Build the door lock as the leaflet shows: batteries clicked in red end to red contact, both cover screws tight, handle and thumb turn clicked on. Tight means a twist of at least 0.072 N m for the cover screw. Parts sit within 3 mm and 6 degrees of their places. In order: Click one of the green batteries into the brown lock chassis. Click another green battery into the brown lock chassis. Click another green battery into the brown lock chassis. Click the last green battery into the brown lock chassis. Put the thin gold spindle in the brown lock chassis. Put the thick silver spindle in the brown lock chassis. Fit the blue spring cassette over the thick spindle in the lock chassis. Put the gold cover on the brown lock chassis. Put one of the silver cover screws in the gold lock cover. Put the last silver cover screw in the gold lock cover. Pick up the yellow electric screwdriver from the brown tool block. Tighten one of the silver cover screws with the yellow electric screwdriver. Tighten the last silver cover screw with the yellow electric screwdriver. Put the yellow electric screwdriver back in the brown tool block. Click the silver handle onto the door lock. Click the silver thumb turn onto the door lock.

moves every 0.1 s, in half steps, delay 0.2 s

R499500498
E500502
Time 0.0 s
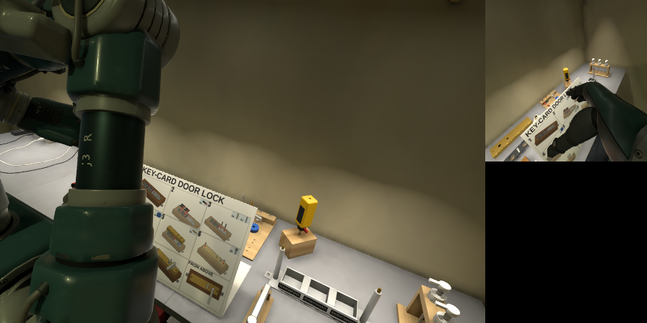C525 R425551375515569571599492487096t515488623i521606624m504606625r487607622l472604602e465494326

E500506
E500508
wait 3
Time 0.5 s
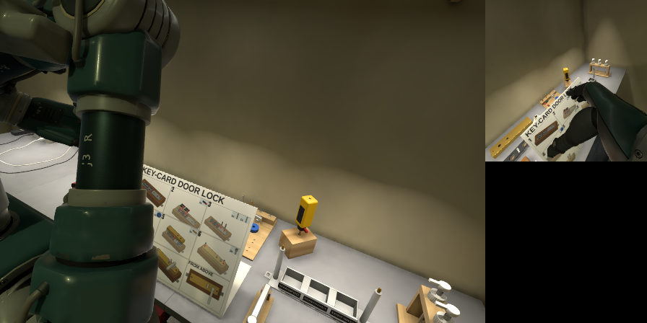C525 R425551375515569571599492487096t515488623i521606624m504606625r487607622l472604602e465494326

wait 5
Ri498500500m500488501r500494501l500499500
Ri496500500m500457488r500467498l502482507
Ri495500500m502442464r502439474l505451500
Rm502457455r502446453l507438474
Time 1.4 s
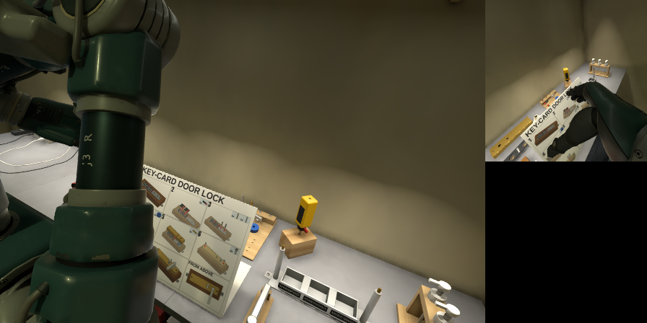C525 R425551375515569571599492487096t515488623i520606624m504598626r487602622l472603603e465494326

Ri498500500m502481466r504471452l505458454
Rr502493474l503487461
Rm500498493r500499492l501500483
Rm500500496r500500495l501500494
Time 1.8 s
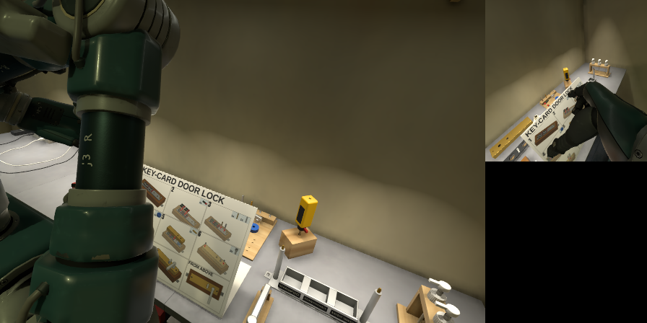C525 R425551375515569571599492487072t515488623i516605624m506543579r490540571l478539566e465494326

R507502501t500505501i500495501
R526510507497500499500t500510501i500490501e520500499
R547518519493500499500t500512501i500488501l500500499e535498499
R568524529491502500500t500513500i500487500e552502506
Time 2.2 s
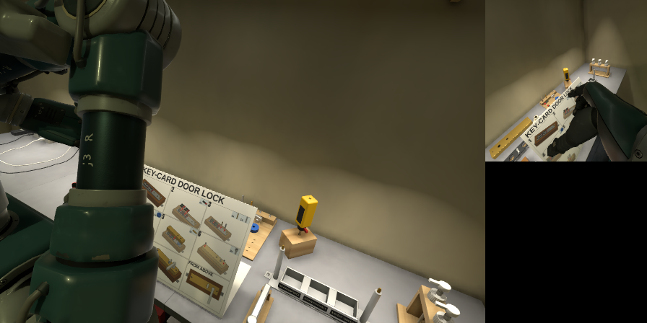C525 R427552376515569570599491487063t515493624i515599625m506543575r490540567l479539560e467494326

R581528534489502501500t500512500i500487500
R586532536488502499500t500513500i500487500
R589532537488502499500t500514500i500487500e563512501
R586530536488502499500t500512500i500488500e561512497
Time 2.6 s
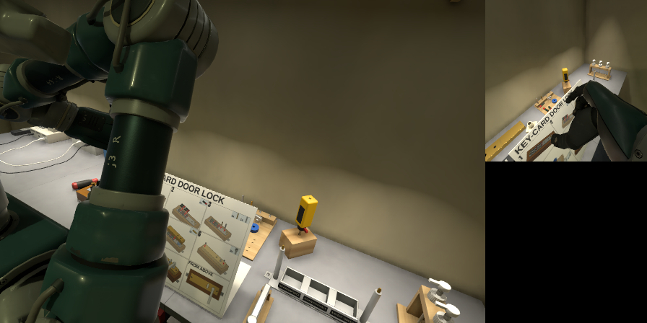C525 R441557382515574565599491487042t515507624i515585625m506543575r490540567l479539560e476495327

R586530536488502499500t500510500i500489500e563518503
R587532538488502499500t500508500i500496500
R587532538488502499500t500502500i500496500
R587532538488502499500t500503500i499498500
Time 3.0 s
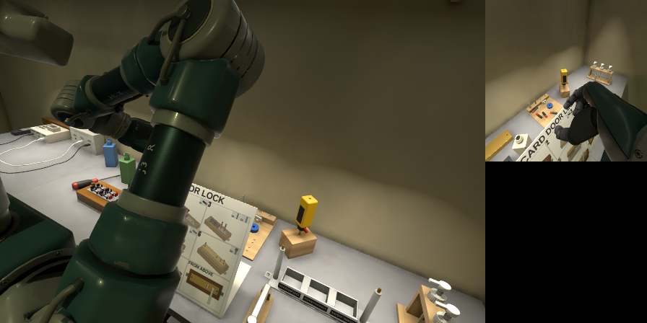C525 R461565390516580558599489487020t515521624i516570625m506543575r490540567l479539560e490499328

R587532538488502499500t500505499i500494499m500500499r500501499
R587532538488502499500t500501500i500499500m501500500
R587532538488502499500t500505499i500495499m500500499
R587532538488502499500t500499500i500502500m500500501
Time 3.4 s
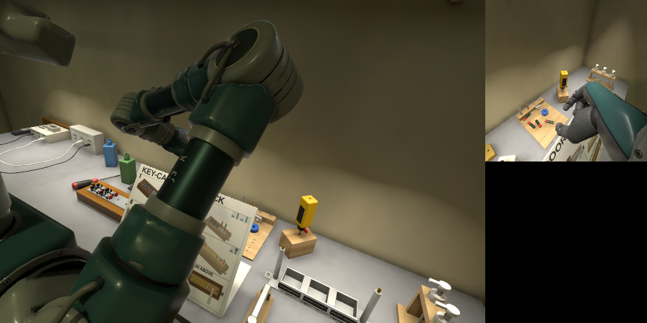C525 R483573400517585549598488487013t515526624i516566625m506543574r490540566l479539560e506507329

R582530536488502499500
R573526531490502498500
R560522527492500497500
R543516519495500498500
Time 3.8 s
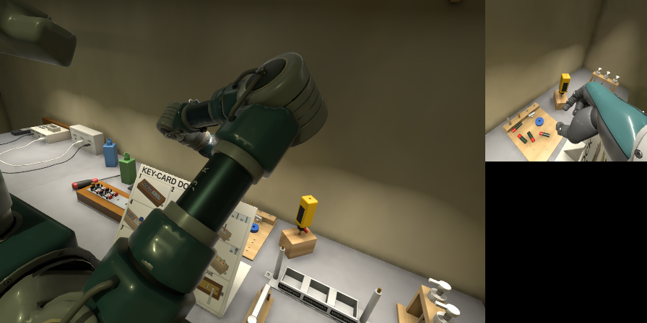C525 R500579407518589542598487486014t515526624i516567625m506543575r490540566l479539560e513512330

R523508511
R508502503
hold
hold
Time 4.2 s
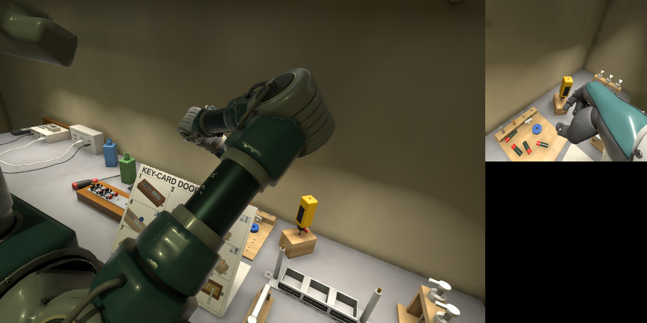C525 R509583411518591538598486487015t515526624i516568625m506543575r490540566l479539560e517516331

hold
hold
R496498500
R493498499
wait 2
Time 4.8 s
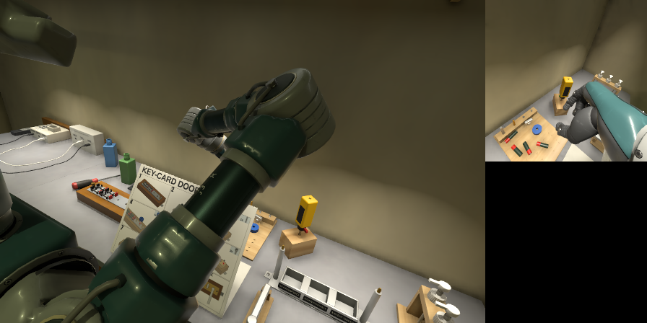C525 R508582411518590539598486487015t515526624i516568625m506543575r490540566l479539560e517516331

hold
R497498499 E500507
E500529
E500559
E500584
E500591
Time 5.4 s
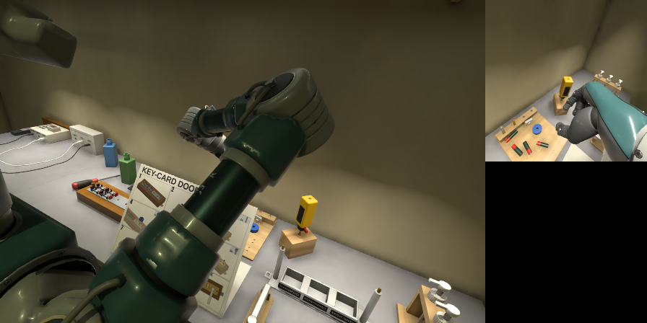C525 R508582411518590539598486487015t515526624i516568625m506543575r490540566l479539560e517516331

E500575
hold
hold
hold
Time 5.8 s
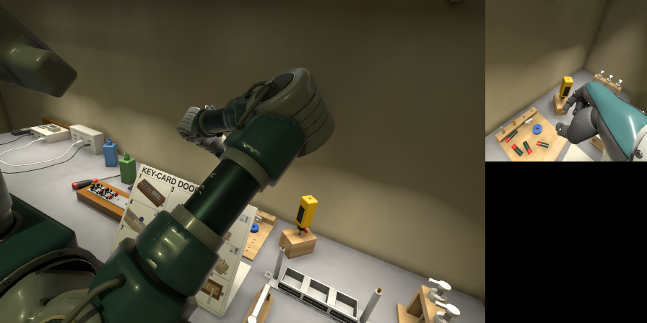C525 R508582411518590539598486487015t515526624i516568625m506543575r490540566l479539560e517516331

hold
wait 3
R497498499
R497492499e504498503
R497480499e504488503
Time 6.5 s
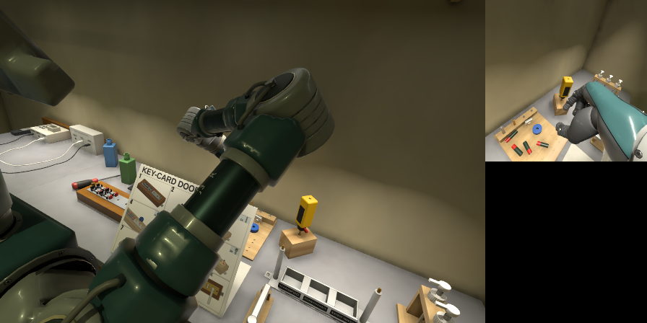C525 R508582411518590539598486487015t515526624i516568625m506543575r490540566l479539560e517516331

R496472497e502476504
R495464498e499466503
R496454500e498460501
R497448499e500458500
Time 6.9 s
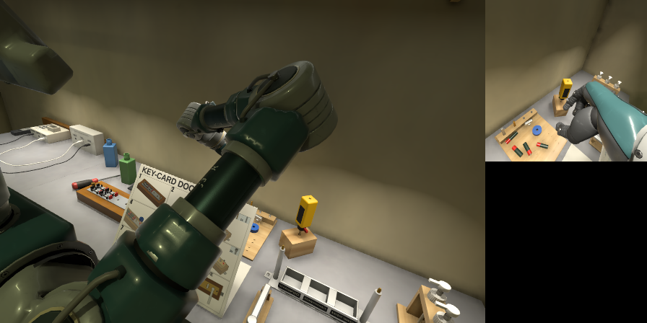C525 R508578411518590539598486487015t515526624i516568625m506543575r490540566l479539560e517511331

R497448499e500458500
R497458499e501462502
R497462499e499464503
R497464499e499464503
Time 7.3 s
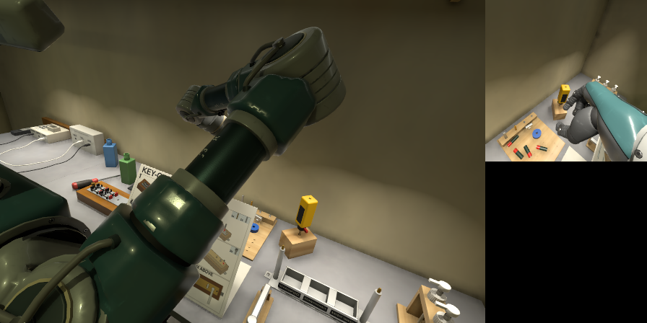C525 R508568411518590539598486487015t515526624i516568625m506543575r490540566l479539560e517504330

R496460497e501464502
R496460497e502464504
R497458499e499462503
R496460500e499462503
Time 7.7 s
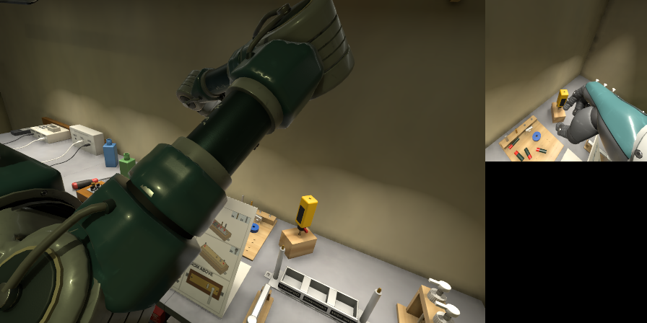C525 R508560411518590539598486487015t515526624i516568625m506543575r490540566l479539560e517495330

R495458498e499462503
R496460497e501462502
R497458499e501462502
R497458499e501462502
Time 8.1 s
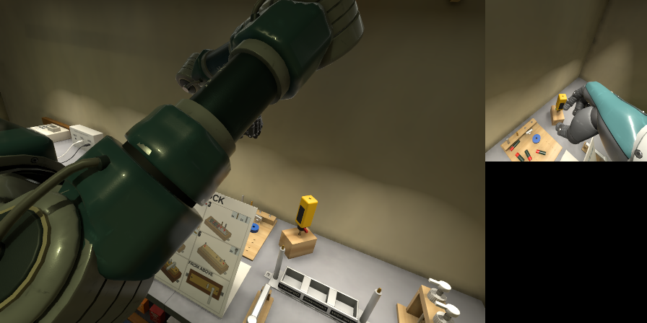C525 R508551411518590539598486487015t515526624i516568625m506543575r490540566l479539560e517486330

R497458499e501462502
R496460497e499462503
R496462497e500464504
R496458500e500462504
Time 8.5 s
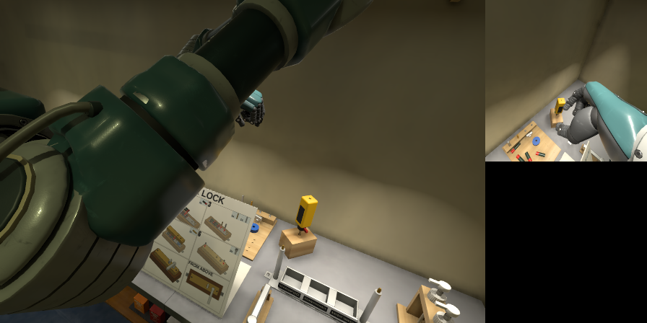C525 R508541411518590539598486487015t515526624i516568625m506543575r490540566l479539560e517475330

R496458500e500460504
R497458499e499460503
R496462497e501462502
R496468497e501466506
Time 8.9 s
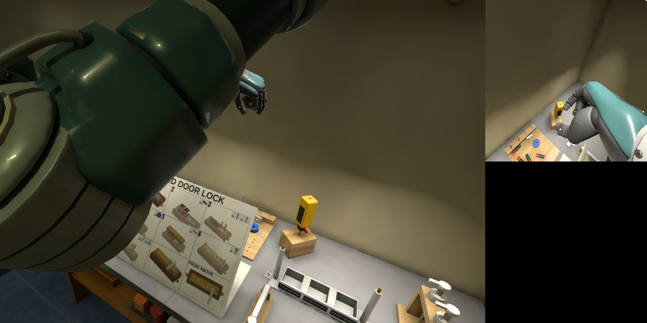C525 R508532411518590539598486487015t515526624i516568625m506543575r490540566l479539560e517466331

R497478499e501476506
R497488499
hold
hold
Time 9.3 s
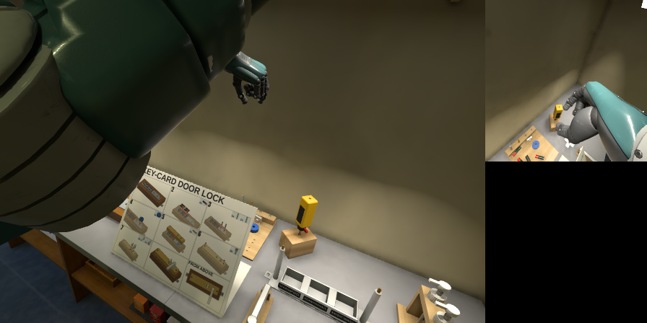C525 R508526411518590539598486487015t515526624i516568625m506543575r490540566l479539560e517461331

hold
hold
hold
B502499506
B505498520
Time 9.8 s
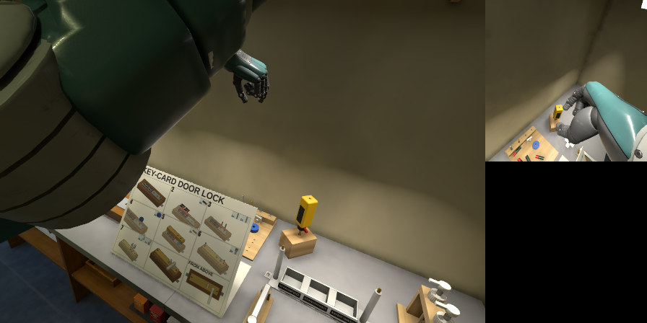C525 R508526411518590539598486487015t515526624i516568625m506543575r490540566l479539560e517460331

R496500502 B510496538
B514494552
B517493561
B518493565
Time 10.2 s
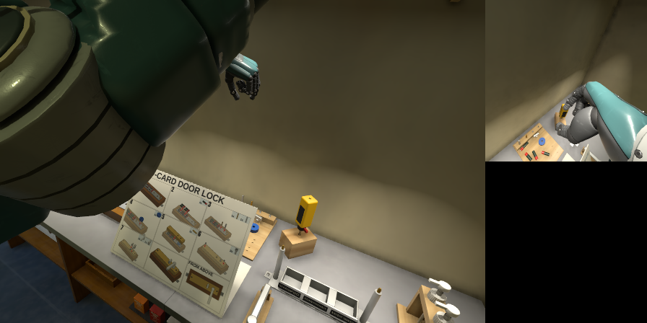C525 R501526418515590540599486494015t515526624i516568625m506543575r490540566l479539560e516461338

B517493562
B514494554
B510495541
B506497524
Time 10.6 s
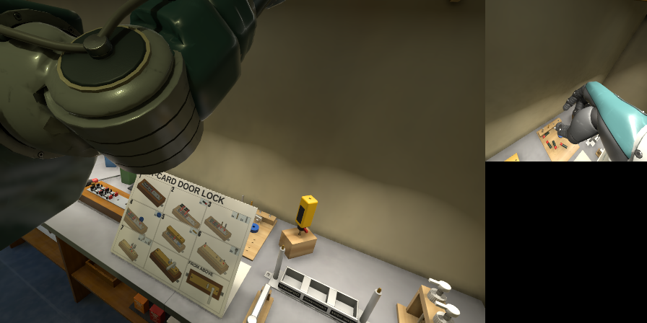C525 R480526437508590542598486513015t515526624i516568625m506543575r490540566l479539560e511461360

R497496494500500500500
B500500500
B500500501
B501500504
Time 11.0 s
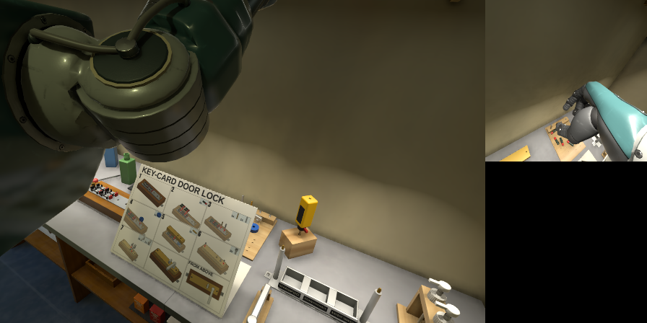C525 R473526441505590542597486519015t515526624i516568625m506543575r490540566l479539560e507460368

B502500506
B502499508
R498500498 B503498509
B503498510
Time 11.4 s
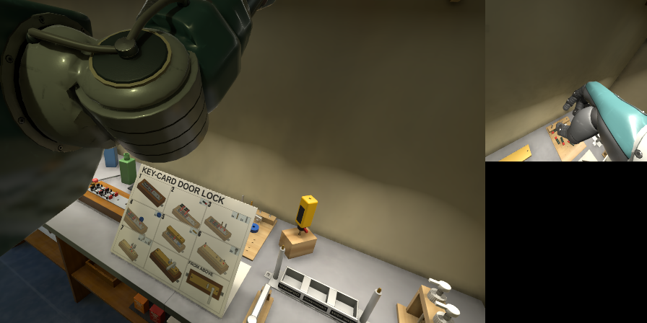C525 R471526442504590542597486520015t515526624i516568625m506543575r490540566l479539560e507460369

B503499511
B503499512
B504498513
B504498514
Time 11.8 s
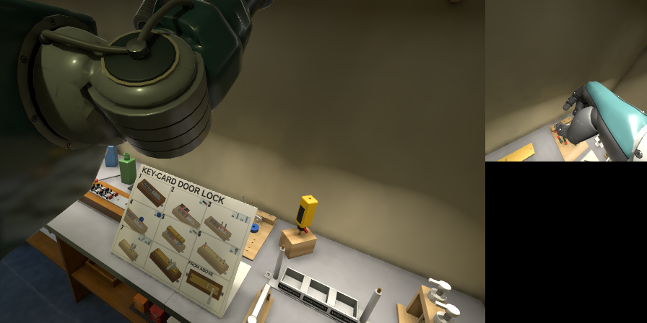C525 R468526444503590542596486523015t515526624i516568625m506543575r490540566l479539560e505460373

B504498515
B504498516
B504498517
B504498517
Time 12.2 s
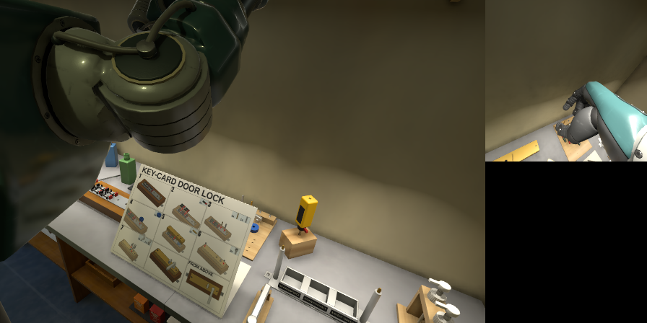C525 R462526447501591543595486528015t515526624i516568625m506543575r490540566l479539560e503460377

B505498517
B505498518
B505498518
B504498518
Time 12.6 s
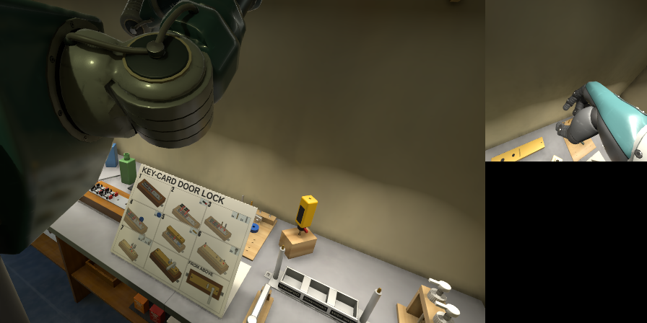C525 R454526450499590543593486533015t515526624i516568625m506543575r490540566l479539560e499460384

B504498517
B505498517
B505498516
B504498516
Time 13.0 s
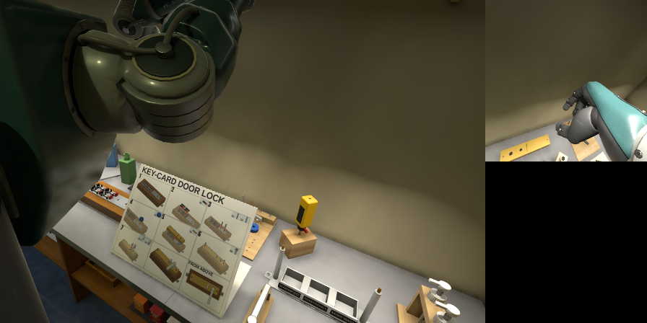C525 R448526453497590542592486538015t515526624i516568625m506543575r490540566l479539560e496460387

B504498515
B504498515
B504498513
B503499512
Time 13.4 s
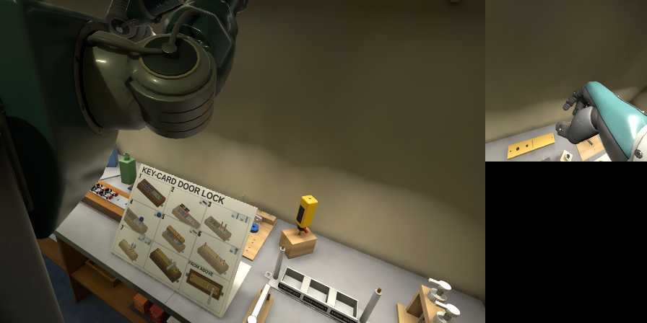C525 R442526455495590542590486542015t515526624i516568625m506543575r490540566l479539560e493460392

B503499511
B502499511
B502499509
B502499507
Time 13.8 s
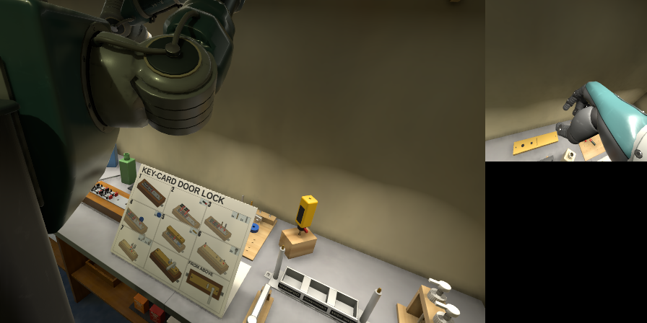C525 R437526457493590542588486545015t515526624i516568625m506543575r490540566l479539560e490460396

B502499506
B501499505
hold
hold
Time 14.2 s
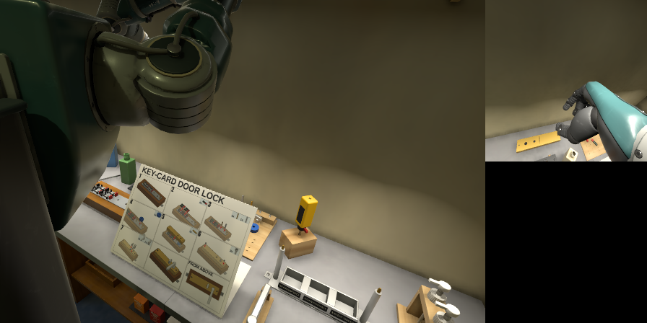C525 R434526457492590542587486547015t515526624i516568625m506543575r490540566l479539560e488460398

R496500497
hold
hold
hold
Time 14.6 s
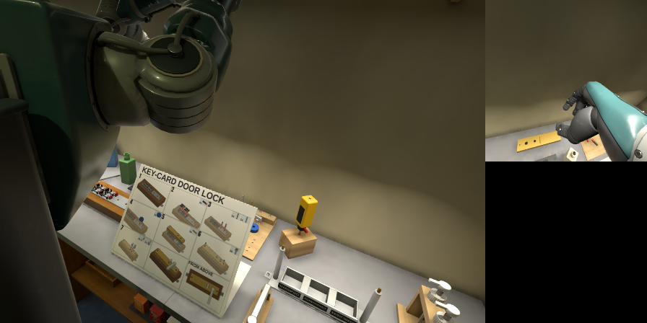C525 R433526457492590542587486547015t515526624i516568625m506543575r490540566l479539560e488460398

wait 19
R499498496
hold
B500500499
B500501497
B499501496
B500500501
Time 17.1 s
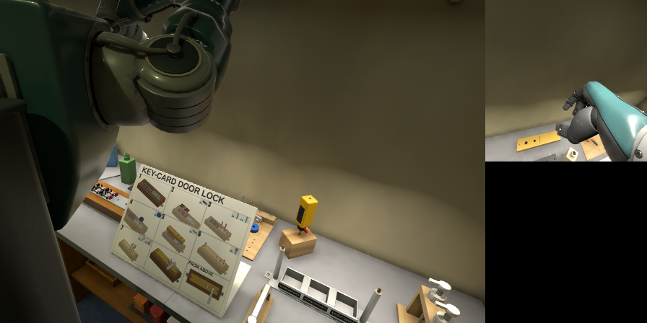C525 R433526457492591542587486547015t515526624i516568625m506543575r490540566l479539560e488460398

hold
E498498
E486482
E463452
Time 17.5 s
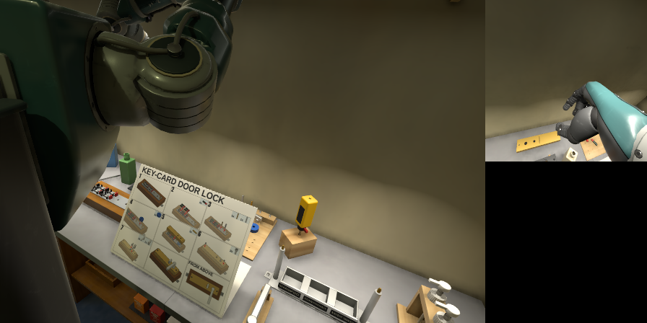C525 R434526457492590542587486547015t515526624i516568625m506543575r490540566l479539560e488460398

E437418
E419394
E414388
E424401
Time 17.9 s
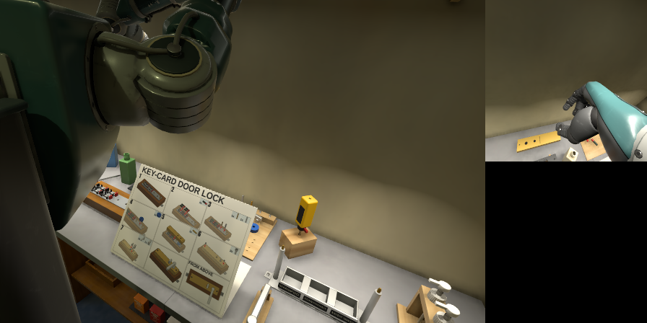C525 R433526457492591542587486547015t515526624i516568625m506543575r490540566l479539560e488460398

E448432
hold
hold
hold
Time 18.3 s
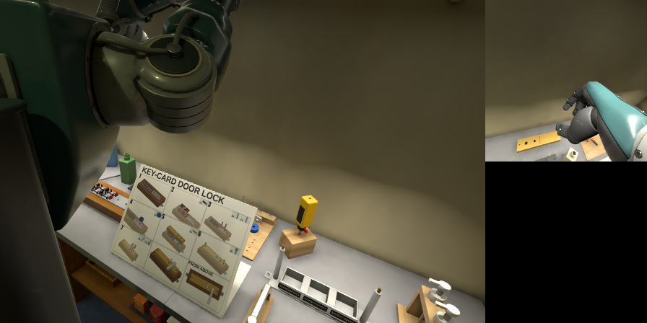C525 R434526457492591542587486547015t515526624i516568625m506543575r490540566l479539560e488460398

hold
hold
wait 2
B496503500
B488508500
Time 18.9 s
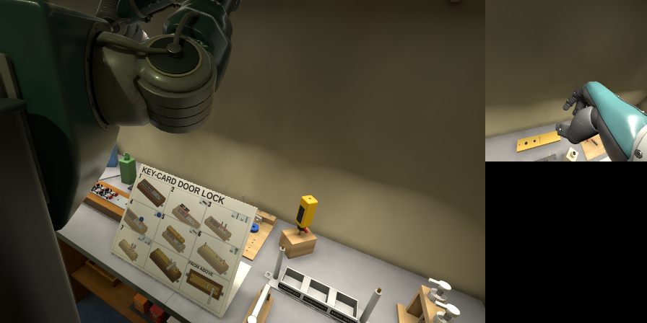C525 R434526457492590542587486547015t515526624i516568625m506543575r490540566l479539560e488460398

B482513500
B484512500
hold
hold
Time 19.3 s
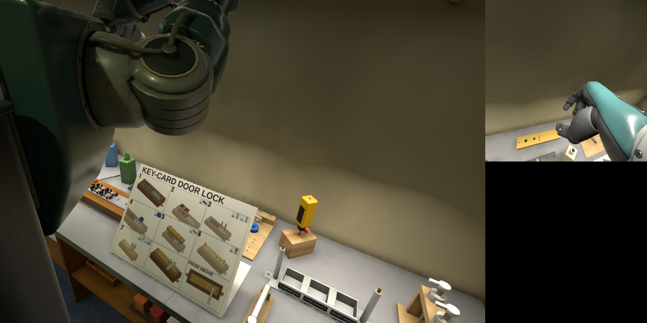C525 R431526451492591542587486547015t515526624i516568625m506543575r490540566l479539560e485460391

hold
hold
hold
hold
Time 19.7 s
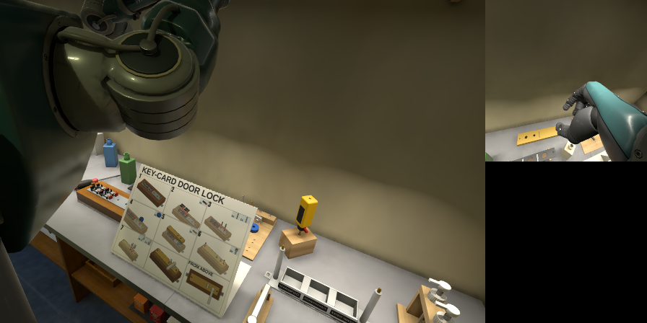C525 R431527451492591542587486547015t515526624i516568625m506543575r490540566l479539560e485461391

hold
hold
hold
hold
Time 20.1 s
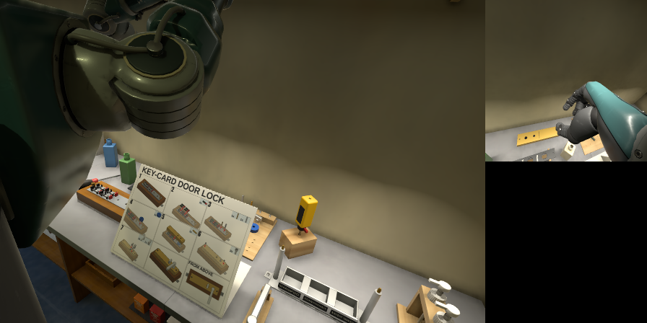C525 R430526450492590542587486547015t515526624i516568625m506543575r490540566l479539560e485460391

R498520494498504501500t500503500i499498500
R497544491494508502500t500504500i499497500
R497568492491512503500
R500582494487516506500i500498500m500500499
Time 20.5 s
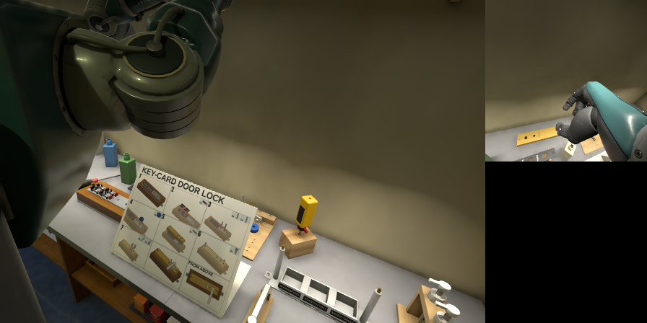C525 R430528450492591541588486546014t515526624i515568625m506543575r490540566l479539560e484461392

R503592491487520504500t501511497i502489497m500500497r500500498l500500498
R509596489487520504500t500501500i500499500m500501500r500500501l500501500
R520594485485522505500t500509498i501491498m500500499r500500499l500500499
R535590484485522505500t499495502i499504502m500500501r500500501l500500501e505548522
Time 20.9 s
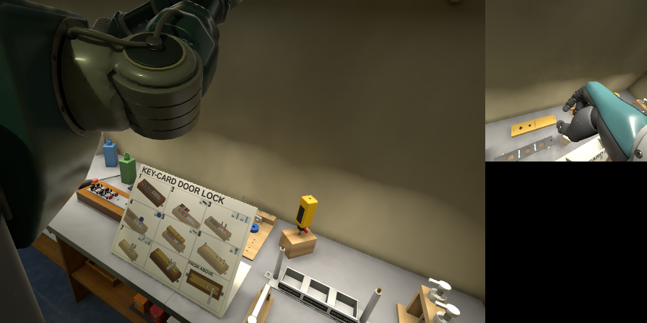C525 R431545449494594534593493536006t515532623i516563624m506543573r490540565l479539559e481470398

R549582482484522503500t500503500i500497500l501500500
R561572480484522503500t500494501i499505501m500500501l500500501
R570564477486524503500t500496501e550548511
R577558477485522501500e564558508
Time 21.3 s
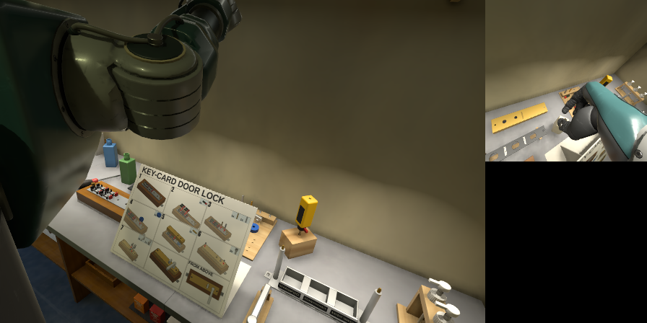C525 R438565446496597524598499521003t515534624i516560625m506543574r490540566l479539559e482480403

R581552477485520501500e561546501
R583548477487520500500e557532494
R582548475487522500500e561544493
R580546475487522498500e564552489
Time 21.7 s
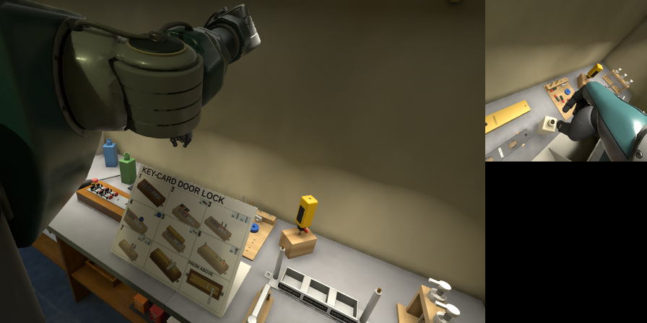C525 R457580441497599512600502502008t515530625i515563625m506544574r490540566l478539560e498492403

R575544479487520498500
R566538482489516497500
R548526486493512498500
R530516490497508499500
